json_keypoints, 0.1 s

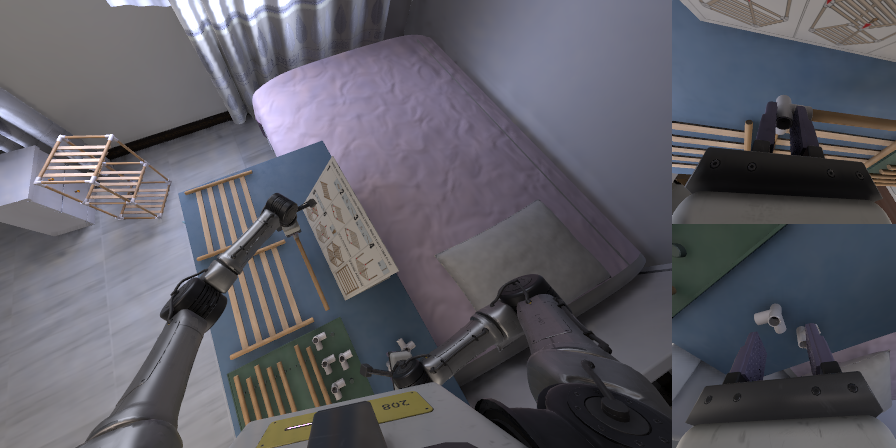R 35 -157 105, 0 0 -100, 100 -8 0, 50. L 526 99 88, -2 -1 -100, -96 -26 2, 20. Base. Camera 215 -10 874, 36 -6 -93, -17 -98 0
{"right": {"points": [35.2, -157.2, 225.5, 0.3, -153.9, 105.4, 70.4, -159.8, 105.5]}, "left": {"points": [527.7, 100.1, 208.3, 506.5, 93.8, 88.7, 544.8, 104.2, 88.0]}, "base": [0.0, 0.0, 0.000]}

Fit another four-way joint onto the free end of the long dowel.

{"right": {"points": [20.8, -169.9, 206.5, -14.2, -169.7, 86.4, 56.1, -169.4, 86.5]}, "left": {"points": [534.1, 101.0, 207.8, 523.1, 97.2, 88.0, 542.4, 102.5, 87.7]}, "base": [-0.1, 0.1, 0.000]}
